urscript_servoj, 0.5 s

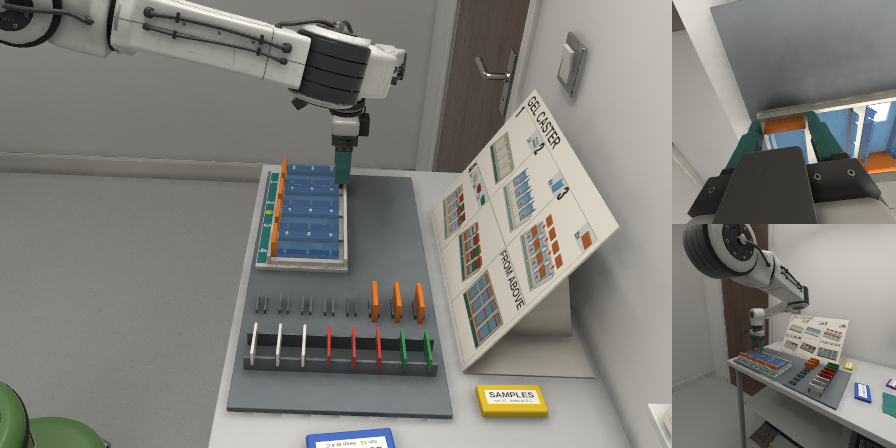R joints 2 77 -105 77 -99 73 -102, 730 336 59, 0 0 -100, 0 -100 0, 64. Torso joints 557. Base. Camera 686 -802 707, 3 82 -57, 100 0 5
servoj([0.0330, 1.3523, -1.8362, 1.3366, -1.7257, 1.2666, -1.7868])
rq_move(81)
set_torso([0.557])
set_base([0.000, 0.000, 0.0000])

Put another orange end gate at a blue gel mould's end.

servoj([0.1429, 1.3944, -1.8192, 1.4594, -1.7196, 1.3075, -1.7850])
rq_move(70)
set_base([0.000, 0.000, 0.0002])
